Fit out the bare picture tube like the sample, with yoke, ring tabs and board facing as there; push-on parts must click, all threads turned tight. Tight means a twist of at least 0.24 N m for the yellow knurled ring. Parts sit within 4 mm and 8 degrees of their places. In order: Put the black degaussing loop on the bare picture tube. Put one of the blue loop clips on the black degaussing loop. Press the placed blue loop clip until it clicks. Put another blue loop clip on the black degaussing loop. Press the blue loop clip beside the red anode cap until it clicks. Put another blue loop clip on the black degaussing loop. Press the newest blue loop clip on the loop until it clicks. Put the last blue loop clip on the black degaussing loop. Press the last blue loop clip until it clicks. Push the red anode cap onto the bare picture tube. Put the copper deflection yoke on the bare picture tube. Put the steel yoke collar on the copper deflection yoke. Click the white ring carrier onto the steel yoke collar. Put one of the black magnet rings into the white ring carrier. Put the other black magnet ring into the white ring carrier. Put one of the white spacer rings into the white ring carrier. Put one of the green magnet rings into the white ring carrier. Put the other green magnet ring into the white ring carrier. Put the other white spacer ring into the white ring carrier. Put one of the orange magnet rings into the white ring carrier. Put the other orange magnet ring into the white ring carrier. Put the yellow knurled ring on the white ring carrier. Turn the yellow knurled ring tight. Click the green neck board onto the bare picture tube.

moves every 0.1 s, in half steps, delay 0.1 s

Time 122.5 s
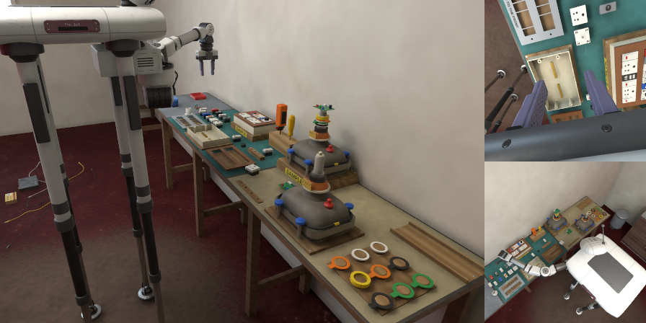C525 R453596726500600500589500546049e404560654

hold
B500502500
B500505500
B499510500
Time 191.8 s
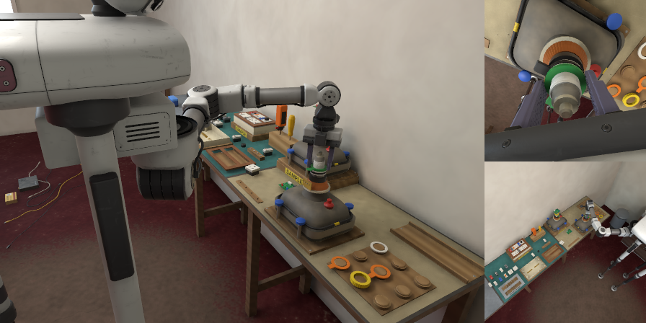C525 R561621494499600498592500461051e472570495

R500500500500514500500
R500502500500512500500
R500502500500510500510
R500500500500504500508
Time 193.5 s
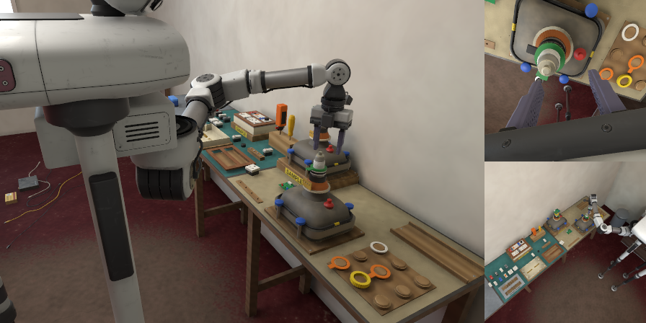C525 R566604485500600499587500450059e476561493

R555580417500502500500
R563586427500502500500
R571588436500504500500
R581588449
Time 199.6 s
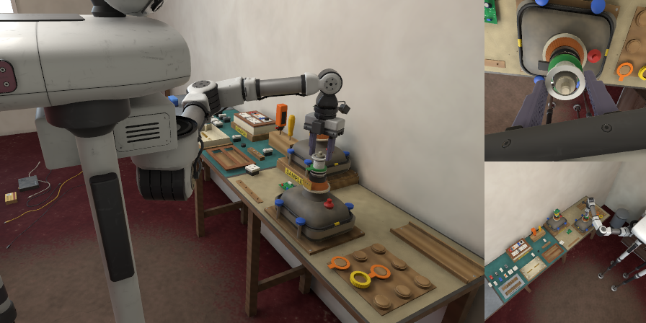C525 R561612494500600499574500433049e472567494

R500510500500470500500
R500506500500464500500
R500504500500462500500
R500504500500462500500
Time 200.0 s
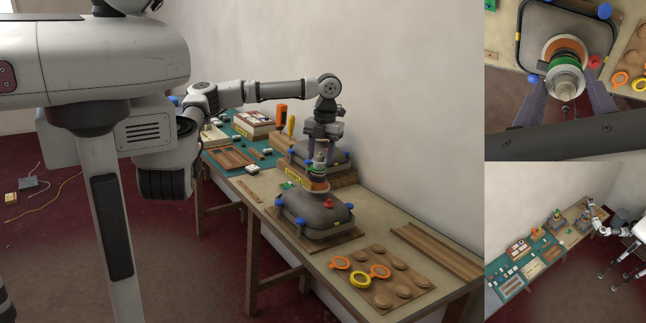C525 R561615494500600499585499447049e472567495

R500504500500466500500
R500510500500478500500
R500518500
R500520500
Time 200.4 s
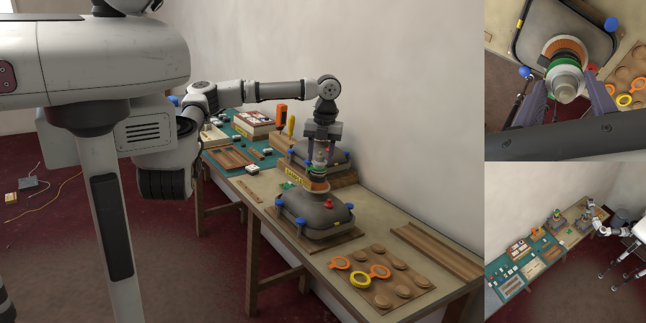C525 R561616494500600499595499468049e472567495

R500518500500500500510
R500512500500500500508
hold
R500502500
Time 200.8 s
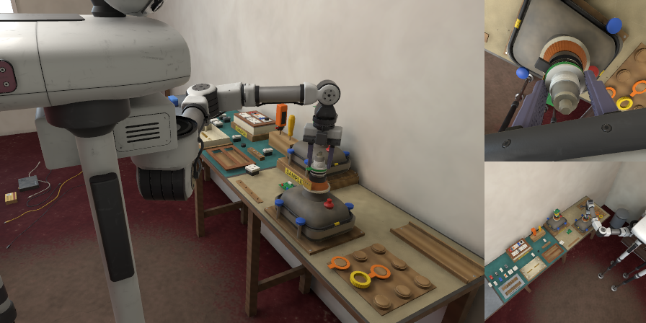C525 R561620494500600499595499469050e471569495

hold
hold
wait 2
R497490499500508500500
R493482497500518500500
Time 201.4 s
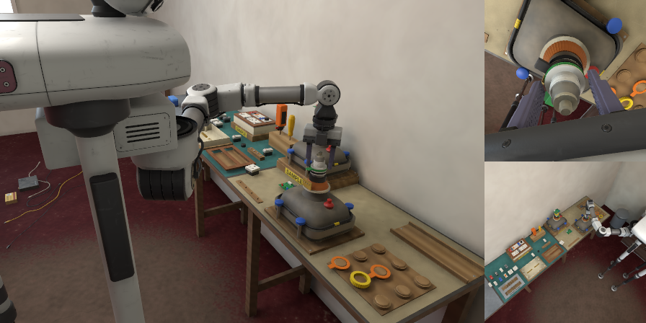C525 R561620494500600499595499468057e471569495

R490486495500528500500
R486494492500536500500
R483500492502538499500
R483500492502540499500
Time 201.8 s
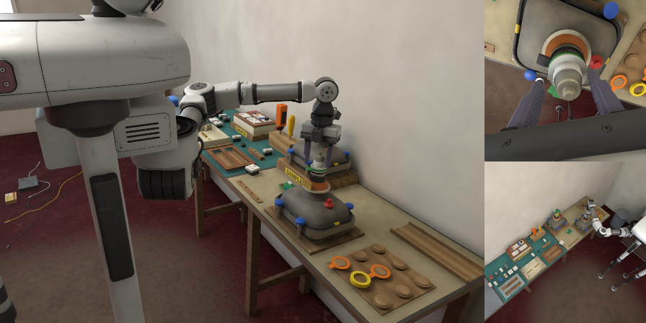C525 R559617492500600499586499448057e470568495

R484500493500540500500
R484500493500540500500
R486500492500540500500
R486500492500538500483
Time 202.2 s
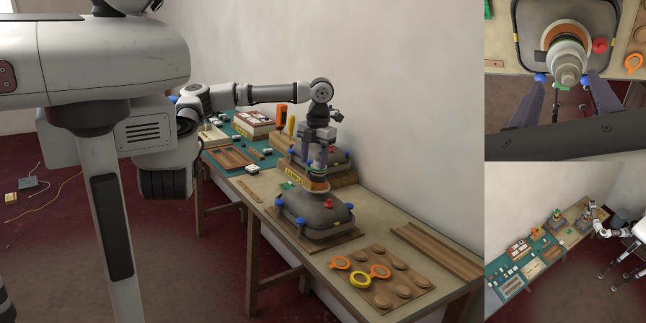C525 R555617491500600500567500425057e466569495

R486504492500536500500
R487512494502532499500
R491522496502520499500
R497528499
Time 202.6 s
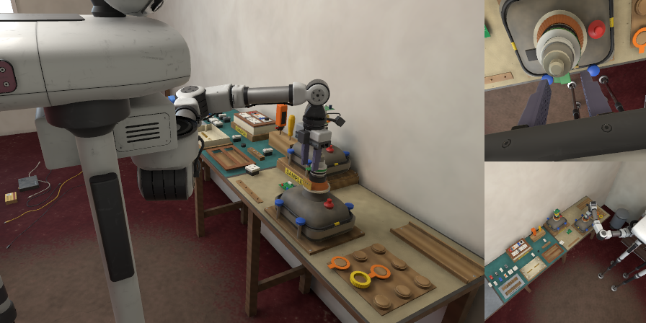C525 R553619489500600500546500411040e464571496

R500520500
hold
hold
R500500500500500500473
hold
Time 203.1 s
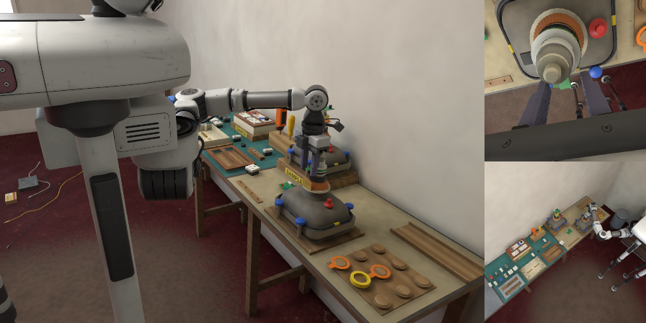C525 R552622489500600500545500411040e463573496

hold
hold
hold
hold
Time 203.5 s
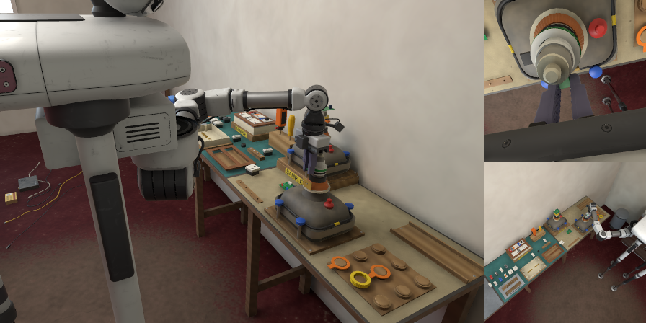C525 R553622489501600500545500411014e463573496

R500500500500500500516
hold
hold
hold
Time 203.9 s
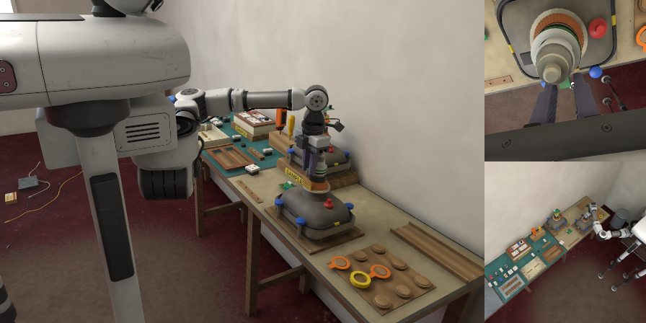C525 R553622489500600500545500411029e463573496

hold
hold
R502476499
R504454491500498500532
R513456459500494500500
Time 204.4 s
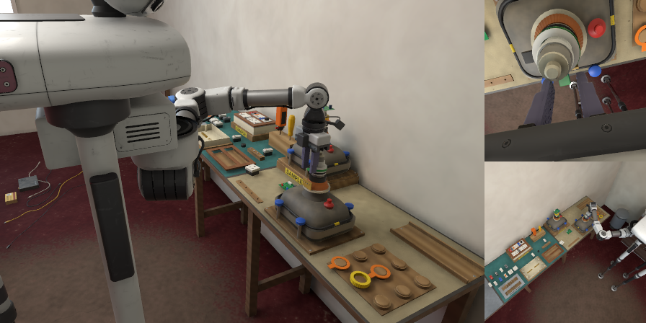C525 R553619489500600500545500411030e463572496

R524478424498492501500
R535508399499490503500
R540534392501488502500
R547548392500488500500
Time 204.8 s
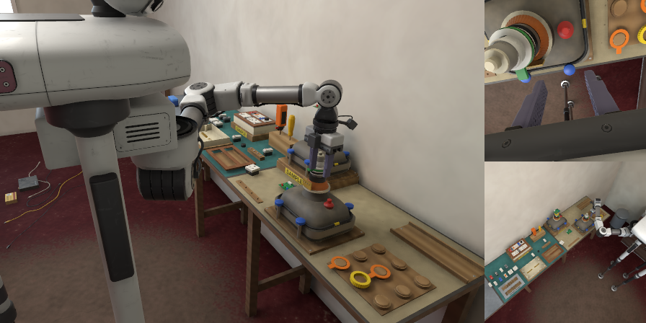C525 R559617472500600500551500414057e470568495

R554552397499488498500
R567550403499488498500
R577550411500490500500
R588550421500490500500
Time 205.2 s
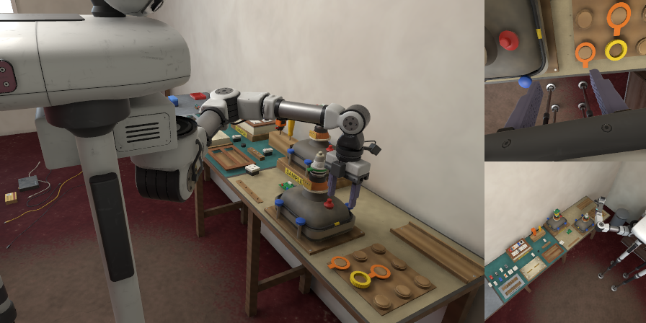C525 R572627451500600500558500419062e488571492

R593552430500488500500
R589564439499488498500
R578580448499490498500
R557594463
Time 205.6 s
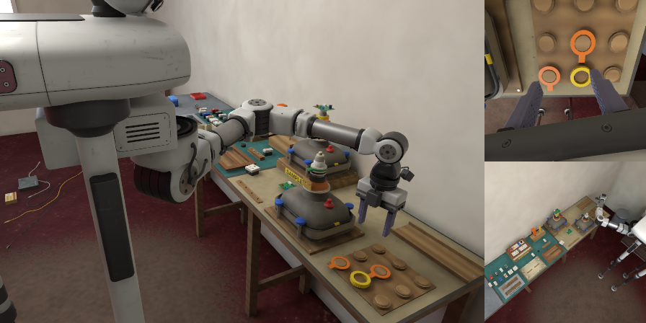C525 R591640437500600500565500424062e510576482

R536596478499496498500
R518582491
R506558499
R501530502
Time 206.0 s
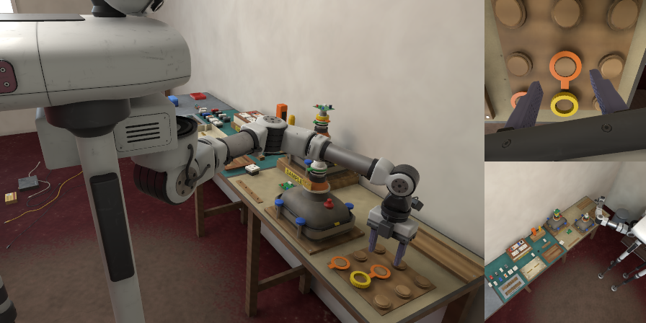C525 R598659432500600500567500426062e519586475

hold
hold
R500498500
hold
hold
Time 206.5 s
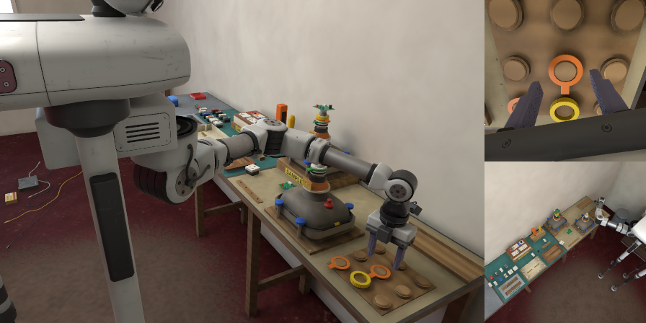C525 R598661432500600500567500425062e519588475

hold
R500498500
hold
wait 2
R502522499
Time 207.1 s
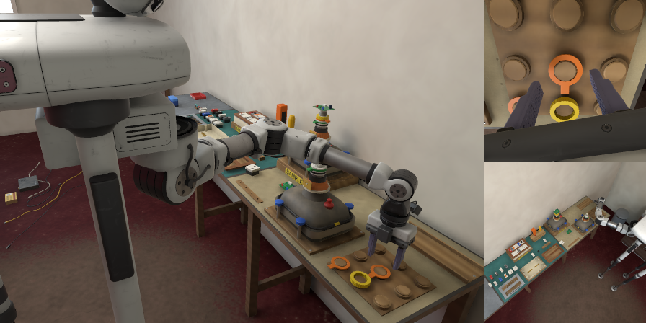C525 R598661432500600500567500425062e519588475

R502540499500498500500
R499546498e503532493
R500538500
R500522500
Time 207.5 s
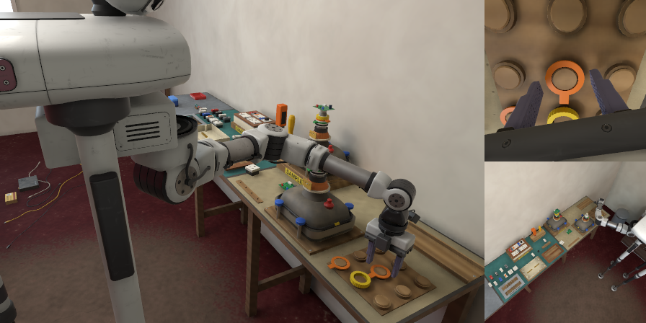C525 R598668432500600500567500426062e520592474

R500508500
R500500500
R500500500500500500476
hold
hold
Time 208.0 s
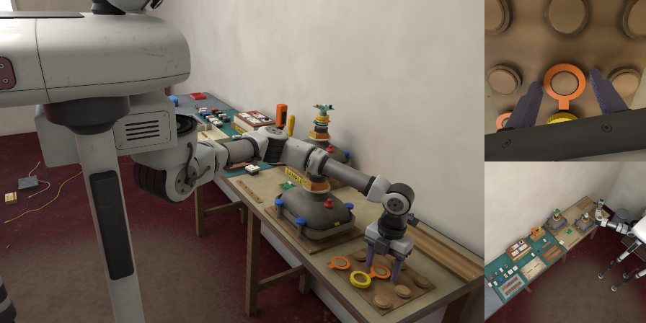C525 R598670432500600500567500426062e520594474

hold
hold
hold
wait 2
R498476501
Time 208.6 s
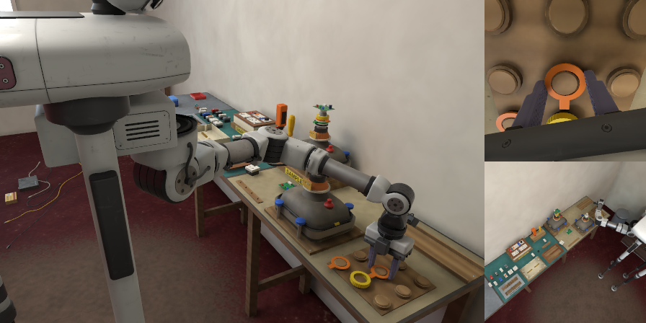C525 R598670432500600500567500426049e520594474

R499450503
R496420509500496500500
R488402519501490502500
R478394537501480502500
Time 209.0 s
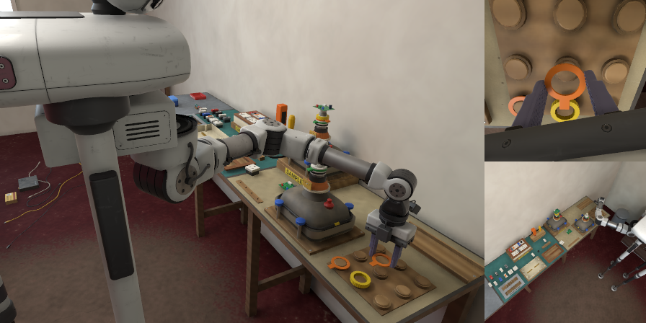C525 R597658434501600500569500427049e519588475

R468398552500472500500
R460408569500464500500
R454418579501458502500
R451426586499454503500
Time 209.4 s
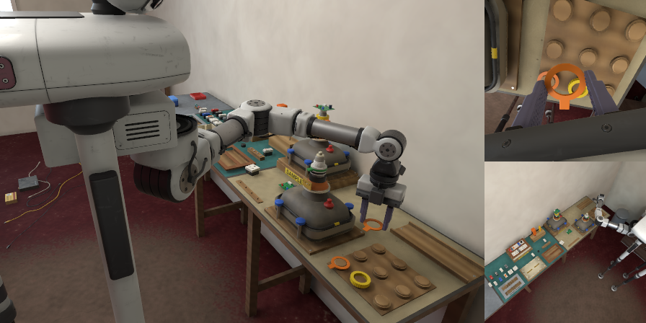C525 R590637446501600500583500445049e510577482

R450430587498454501500
R449430589500454500500
R451428588500454500500
R451428588501452502500
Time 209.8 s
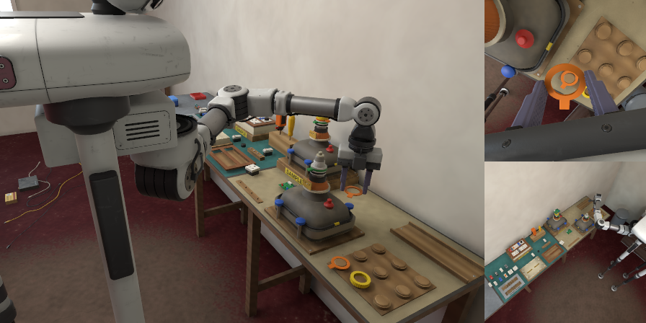C525 R579621464501600500597499476049e494568489

R451430588501452502500
R451430588501454502500
R451434586500456500500
R455462576500460500500
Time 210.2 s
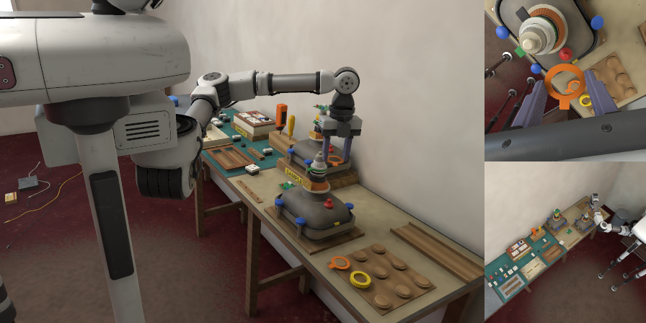C525 R568606483500600500599500511049e480560492

R463496562500466500500
R481526537501480502500
R494538513
R502528499500500500500
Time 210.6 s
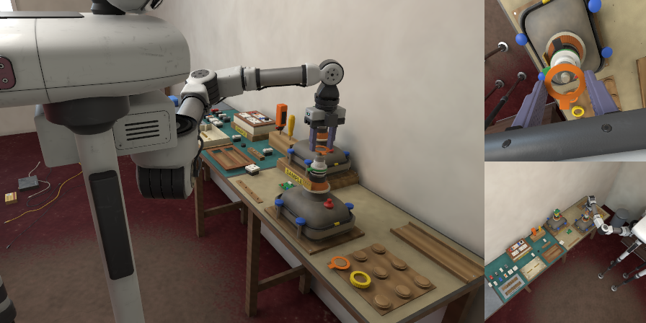C525 R561606494500600500595500531049e472558493

hold
R500502500
hold
R500500500
hold
